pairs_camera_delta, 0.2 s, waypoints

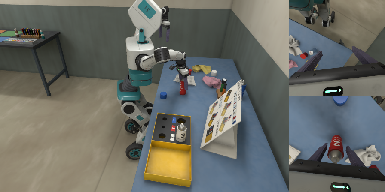R 311 -84 1543, 21 77 60, -24 -55 80, 80. L 192 -572 1932, 2 82 57, -42 -51 75, 128. Base. Camera 888, -1 -82 -57

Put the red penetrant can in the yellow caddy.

R: position x=+0 y=+0 z=+1 rotation rx=+0.0 ry=+0.0 rz=+0.0 grip=-40 | L: position x=+0 y=+0 z=+0 | base forward=+0 left=+0 turn_left=+0.0
